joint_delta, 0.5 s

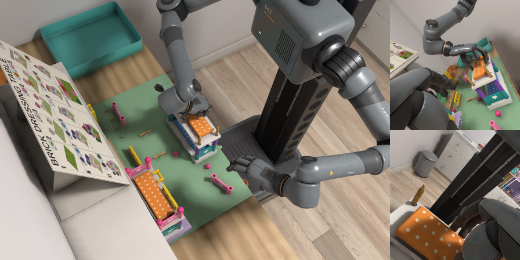R joints 65 30 -68 96 107 -102 -106, 411 -4 169, -2 1 -100, -100 -8 2, 53, tips 17 9 124, 26 78 125, 6 78 124, -14 43 56. L joints -25 59 26 127 114 -71 -57, 395 308 248, 13 -32 -94, -36 87 -34, 96, tips 17 13 122, 29 -107 123, 6 -107 125, -18 -106 121. Torso joints 708. Base. Camera 860 647 1415, -29 -41 -86, -87 49 6

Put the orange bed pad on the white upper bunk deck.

R498498498498496502498485t500514499i499493499m500493499r500500500 Lt500500500i500500500m500500500r500500500 B500500500
